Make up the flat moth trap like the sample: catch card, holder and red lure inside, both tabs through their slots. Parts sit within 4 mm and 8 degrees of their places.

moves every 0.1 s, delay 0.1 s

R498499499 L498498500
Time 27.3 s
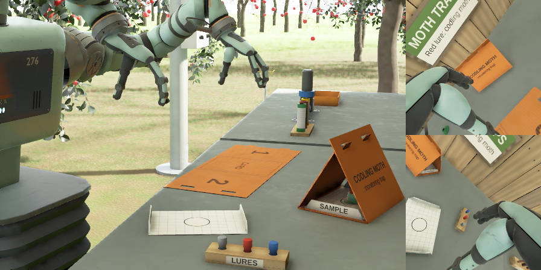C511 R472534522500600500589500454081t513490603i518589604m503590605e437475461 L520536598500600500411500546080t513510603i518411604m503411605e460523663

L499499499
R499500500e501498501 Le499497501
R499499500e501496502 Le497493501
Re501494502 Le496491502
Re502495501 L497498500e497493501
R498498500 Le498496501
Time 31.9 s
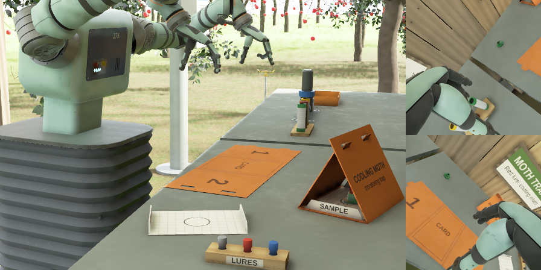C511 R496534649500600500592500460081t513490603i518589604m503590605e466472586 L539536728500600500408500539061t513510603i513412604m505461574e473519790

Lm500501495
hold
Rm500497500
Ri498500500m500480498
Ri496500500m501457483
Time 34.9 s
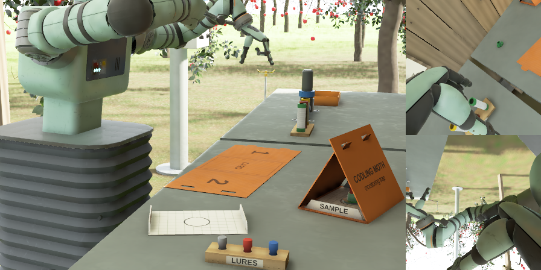C511 R503496675557468576446555564060t513489603i513587604m505537563e462499560 L539536728500600500408500540060t513510603i513413604m505463563e473519790

R564510429545539563500
R556528422545539561500
R544544419544540557500
R530555417540541552500
R517559419535542546500
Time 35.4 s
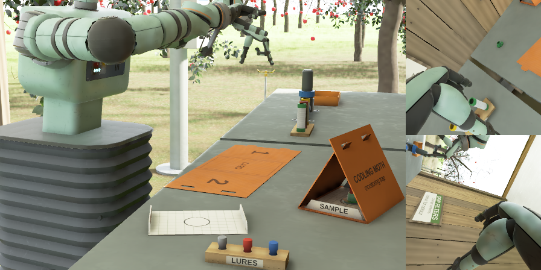C511 R537507634593536508515444582060t513489603i513587604m505537563e453512550 L539536728500600500408500540060t513510603i513413604m505463563e473519790

R504558424530541540500e486522491
R492555432524539535500e487520493
R483551440519535531500e488516494
R477545450515531527500e489513495
R475538458512528524500e491511496
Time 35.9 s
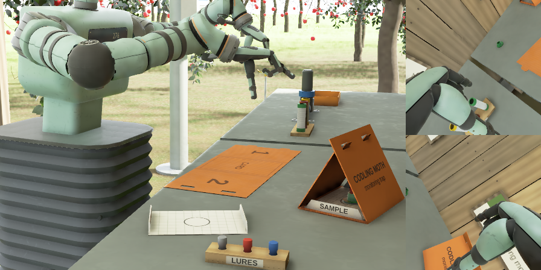C511 R537540595542590492591459508060t513489603i513587604m505537563e444523545 L539536728500600500408500540060t513510603i513413604m505463563e473519790

R475530466509523520500e492508497
R477524474506519517500e494507498
R480518480504514513500e495505499
R485512486503510509500e496504499
R490506492502506506500e499502500
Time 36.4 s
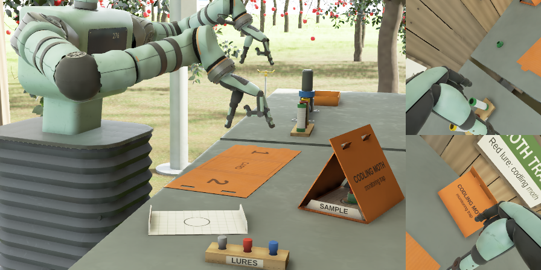C511 R524558578506600499594494466060t513489603i513587604m505537563e439527543 L539536728500600500408500540060t513510603i513413604m505463563e473519790

R495502496
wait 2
R499498500
hold
R498498500
R498497500
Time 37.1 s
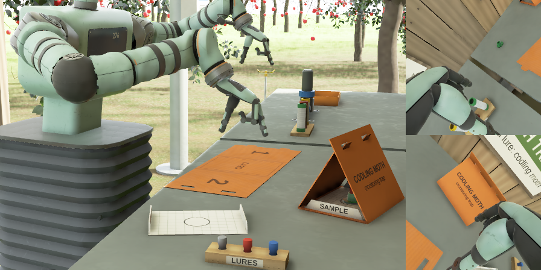C511 R521560576500600500592500461060t513489603i513587604m505537563e439528542 L539536728500600500408500540060t513510603i513413604m505463563e473519790

R498497500
R498498500500501500500
hold
hold
R499508499t500503501i500497501 L497514488t500497501i500503501
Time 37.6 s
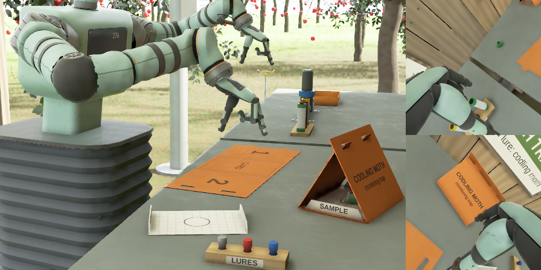C511 R521559576500600500592500460060t513489603i513587604m505537563e439527542 L539536728500600500408500540060t513510603i513413604m505463563e473519790

R499518499t500508501i500492498 L496530477t500492501i500508498
R499523499t500511497i500488492 L496535474t500489498i500512493
R499523500t500512493i500489489e499510502 L496535473t500488493i500512489e512500495
R498523500500499500500t500511488i500490488e497515503 L495535473t500489488i500510488e515501493
R498522499t500510489i500497494 L495534473t500491488i500503494e519503490
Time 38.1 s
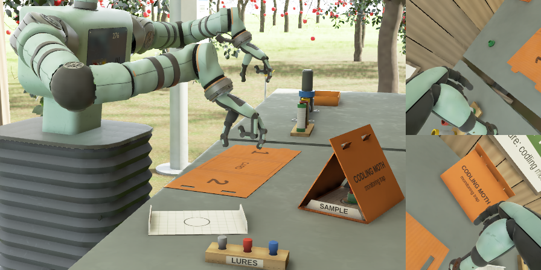C511 R521569576500600500592500460042t513501602i513574599m505537563e438532543 L538551717500600500408499539041t513499602i513426599m505463563e477519788

R498522499t500504493i500496496 L495534474t500496493i500503496e520512489
R499522500t500503497i500501500 L495535474t500497497i500499500e520527486
R499520500t500503501i501495499m500500499 L496536473t500497500i501505498m500500499e519540482
R499517500t500501499i500499500 L496535473t499500500i500501500e515544480
R499516500t500503500i501497499 L496533476t500498500i500503499e509543481
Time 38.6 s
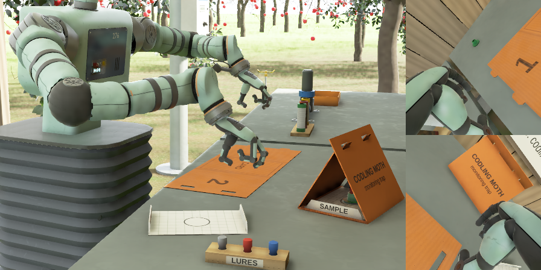C511 R521581576500600500592500461030t513510592i513568592m505537563e436540545 L536572703500600500408499539030t513490592i513432592m505463563e487530781

R498514500t500500499i500501500 L496531481t500500499i500499500
R498514500t500500499m500500501 L497530488m500500501
R499513500t500499499 L497527495t500500499
R499507500 L498516499
hold
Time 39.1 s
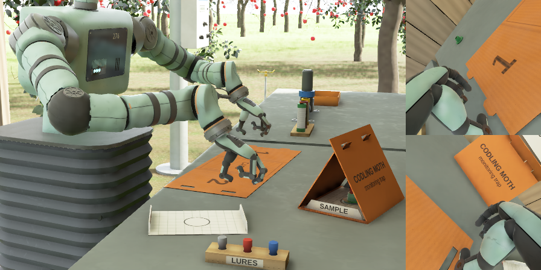C511 R521590576500600500592500461028t513511591i513567592m505537563e435545546 L535590694500600500408500539028t513489591i513433591m505463563e488548774

R499499500
hold
hold
hold
L499497500
hold
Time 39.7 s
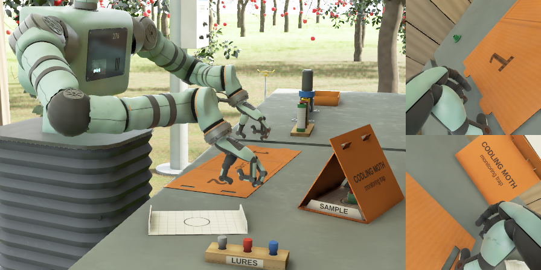C511 R521591576500600500592500461028t513511591i513567592m505537563e434545546 L535591694500600500408500539028t513489591i513433591m505463563e487549774

hold
L498498500
hold
hold
R499505500 L498505501500499499500
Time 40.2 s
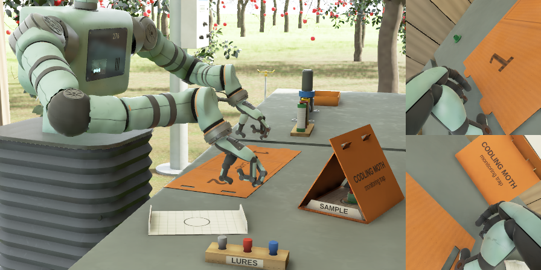C511 R521591576500600500592500461028t513511591i513567592m505537563e434545546 L535591694500600500408500539028t513489591i513433591m505463563e487548774

R499511500 L497512501
R499512501 L497513501
R499510500 L498509501
L499505500
R499501500
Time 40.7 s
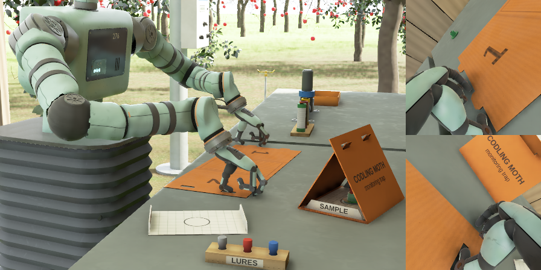C511 R521596576500600500592500461028t513511590i513567591m505537563e434548547 L534596695500600500408500539028t513489591i513433591m505463563e485552773

hold
R499500500500499500500
hold
hold
Rt500502500i500498500 L499499500t500498500i500503500
Rt500505500i500495500 Lt501495500i500505500
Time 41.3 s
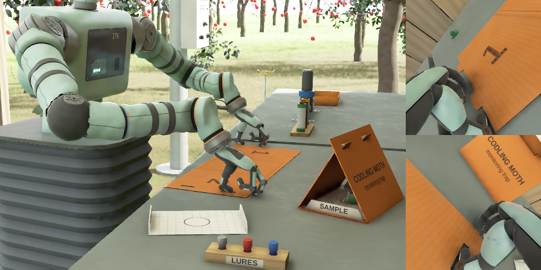C511 R521596576500600500592500462028t513511590i513567591m505537563e434548547 L534596695500600500408500539028t513489590i513433591m505463563e485552773

hold
Ri501495500 Lt501496500i501505500
Rt501503500i501495501 Li500505500
Lt500498500i500505500
Ri500496501 Li500505500
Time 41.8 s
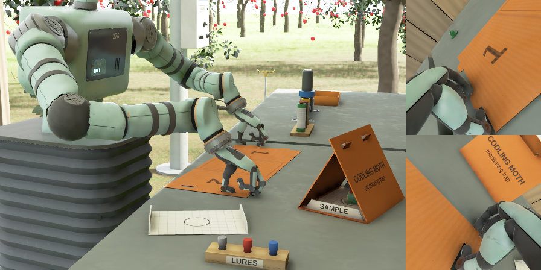C511 R521597576500600500592500462020t513516590i514561591m505537563e434548547 L534597695501600500408500539019t514484591i514440591m505463563e485552773

Rt500502500i500495500 Lt500498500i500505500
Rt500502500 Lt501496500i501505500
Rt500499500i500499500 Lt501496500i501505500
Rt500502499i500498499m500500499 Lt500499500i500501500
Rt500505499i501495499m500500497 Lt500497499i500503499m500500498
Rt500504499i501496499 Li500504498m500500497
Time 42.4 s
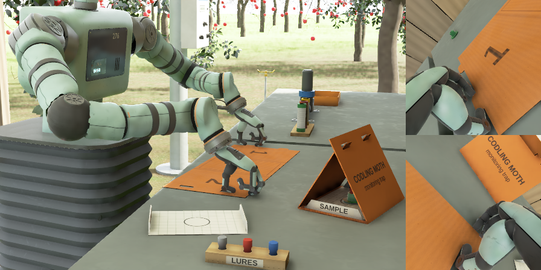C511 R521597576500600500592500462018t514517590i514558591m505537562e434548547 L534596695501600500408500539015t514481591i515444592m505463563e485552773

R499500500t500504499i501495499m500500497 Lt501495498i501505498
Rt500505498i501494498m500500497 Lt500496498m500500497
Li501506498m500500497
hold
Rm500500497 Lt500495498i501507497m500500497
R499499500 L500498500
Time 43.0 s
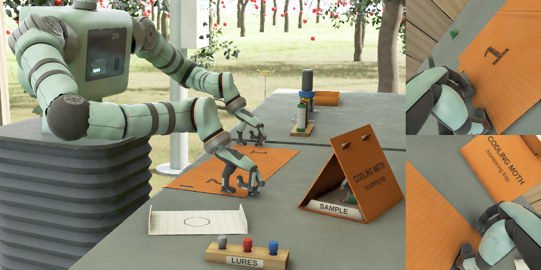C511 R521596576500600500592500462017t514518591i514559591m505537558e434548547 L534596695501600500408501539014t514481591i514444592m505463557e485552773

R499498500 L500497500t500494498i501508497m500500498
R500497500m500500498 L500496500m500500498
R499496500499500500500 L499495500501500500500
R499493500496500501500 L498493499504500499500
R499490501493500503500m500501498 L498490499507500497500t501494497m500499498
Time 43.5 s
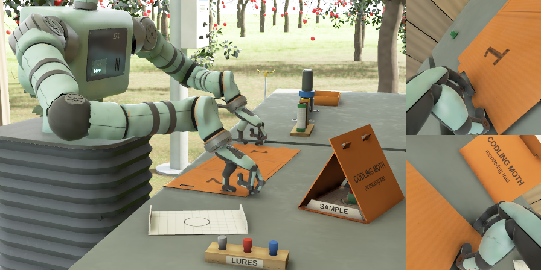C511 R521596576500600499592500462017t514518591i514559591m505537554e434548547 L534595695500600502408500539014t514481591i514444592m505463554e485551773

R500486502491500504500 L498486498509500496500
R500482503490500504500 L498483497510500495500
R501477505487500505500 L497478495513500494500
R501473507484500507500 L496473493516500494500
R502473509483500508500 L496472491517500494500
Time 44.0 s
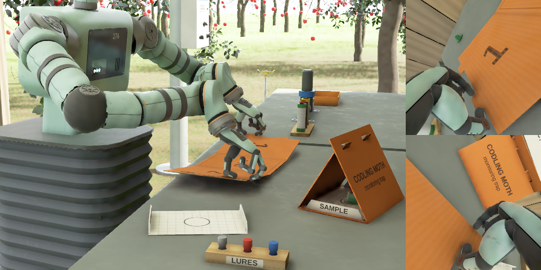C511 R521586577492597478592499462017t514519591i514559592m505538552e441544550 L534586694510597522408500538015t514480591i514444592m505462553e492552768

R503475510483500507500e529486517 L495474490518500493500
R504476512482500507500 L494476488518500493500e525505461
R504476513482500507500 L493476484517501493500e539476463
R503480513485500506500 L494479483515502493500e553434467
R502487510489500505500 L496485490511500495500e545424472
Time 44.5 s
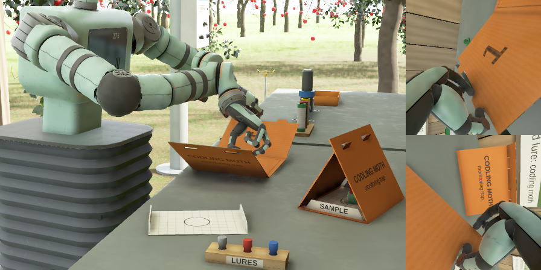C511 R523573581479583449592499462017t514519591i514559592m505538552e456537559 L531573688522583551408500540015t514480591i514444592m505462553e508550750

R499499501500500501500 L499497502501498500500e510475498
R495510492510500496500 L501510510490498505500e476532526
R493516489515500494500 L502517514485499507500e465539537
R493519489517500493500 L503520515483499507500e468518538
R494522489517500493500 L504522511483500506500e474501535
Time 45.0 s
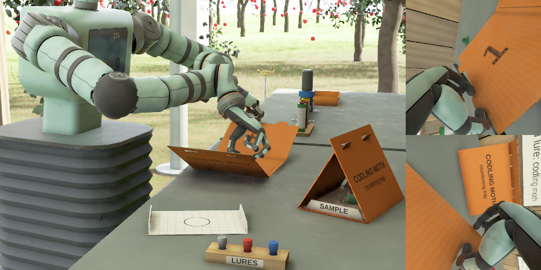C511 R522578580482589458592500462017t514519591i514559592m505538552e454538558 L532577691517589543407499538015t514480591i514444592m505462553e510542753

R495522490516500493500 L504521508484501506500e478495530
R497513494510500495500 L502513504490500504500e487496518
L500504501496500501500
R499499500501500500500 L499499500
hold
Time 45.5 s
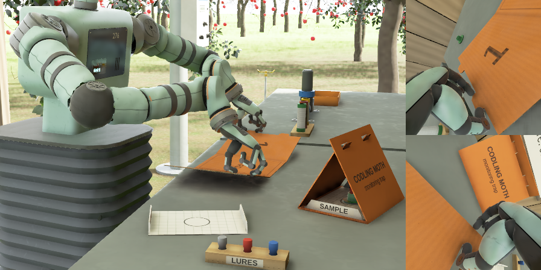C511 R521586577490596475592500462017t514519591i514559592m505538552e444542551 L534585694511596525408500539015t514480591i514444592m505462553e500541766

R499498500
hold
L498499499
hold
hold
hold
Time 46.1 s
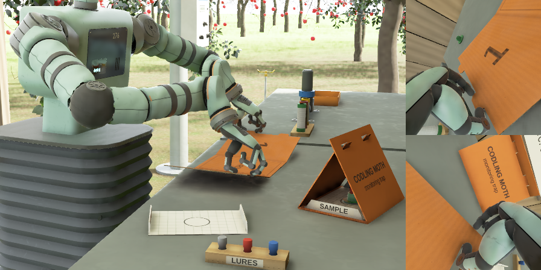C511 R521586577490596475592500462017t514519591i514559592m505538552e444542551 L534585694511596525408500539015t514480591i514444592m505462553e500541766

Rt500502499i500496499 Lt500497499i501504499
Rt501500500i500499500 Lt499500500i500501500
Rt500499500i500501500 Lt500501500i500499500
Rt500498500i500502500 Lt500502500i500498500
Rt499497500i500503500 Lt500503500i500497500
Rt499493500i499508500m500499504 Lt499507500i499492499m500501504
Rt499494500m500500505 Lt499508500i499490499m500502506
Rm500500505 Lt500505499i499492499m500501507
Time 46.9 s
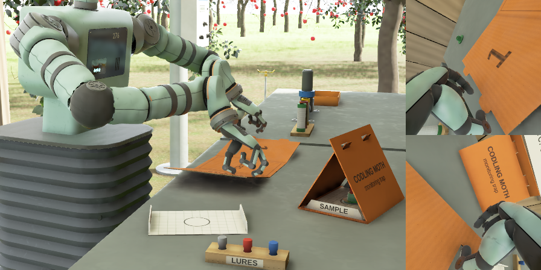C511 R521586577490596475592500462025t513514591i514564592m505537554e444542551 L534585694511596525408500539022t513485592i514438592m505463554e500541766

Rm500500505 Lt500502499m500500505
Rm500500504 Lm500499504
R498494501m500499504 L498493499
R497486503 L497484497
R489482507502497499500 L496482496499503501500m500500501
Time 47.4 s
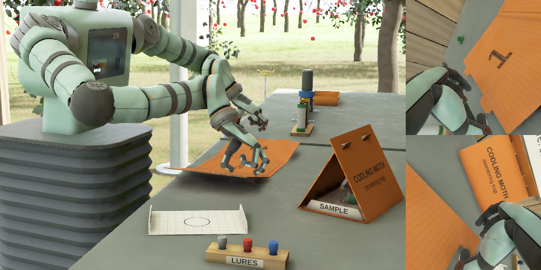C511 R521584577490596475592500462029t513511591i513568592m505537561e445542551 L533584693511596525408500539028t513489591i513432591m505463562e501541766

R477485513506492499500m500500501 L495486497496508503500
R468489518508488499500 L495489497493511504500
R464490519509487498500 L494490497492513505500
R463491520509487499500 L494491496492513505500
R463492520509487499500 L495491496492513505500
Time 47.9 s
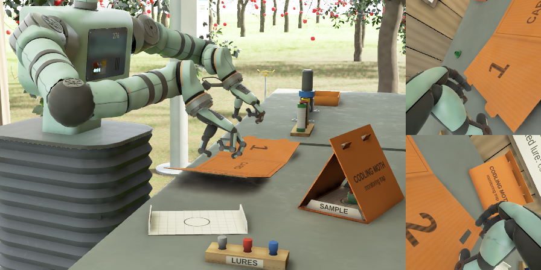C511 R507577586496599486598500479029t513511591i513568592m505537562e435540544 L531577691507599513416499555028t513489591i513432591m505463562e499533771

R464492520509487499500 L495492496492513505500
R464492520509487499500 L494492496493513505500
R471493516508490499500 L496493496494510504500
R485497507504495500500 L498495498
R496499502
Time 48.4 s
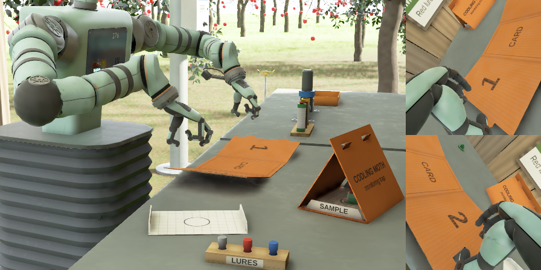C511 R491574596501600500600499500029t513511591i513568592m505537562e421538538 L529574688501600500430500571028t513489591i513432591m505463562e494526777

hold
hold
hold
hold
L498499500t501501503i500498504m500500503
